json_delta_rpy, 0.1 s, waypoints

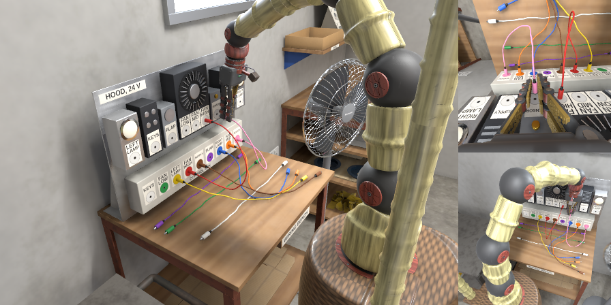R 611 -214 235, 19 1 -98, 1 100 1, 11. Camera -63 692 679, 53 -71 -47, -81 -58 -4

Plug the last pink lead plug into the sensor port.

{"arm": {"position": {"x": 3.0, "y": -0.2, "z": 1.3}, "grip": 0.00}}
